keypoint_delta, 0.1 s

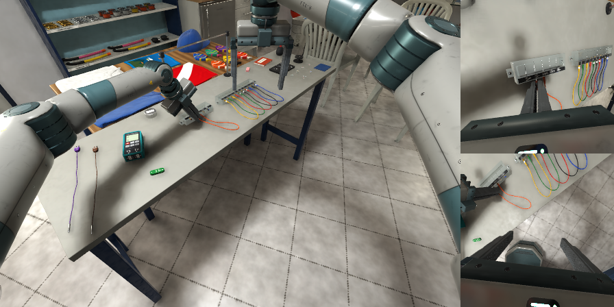R 83 307 597, 0 100 0, 100 0 3, 128. L -133 513 715, 34 88 34, 60 -48 64, 5. Camera 538, 0 71 70, 100 0 0

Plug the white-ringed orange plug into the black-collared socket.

R500500500 L495500505497503498503498503
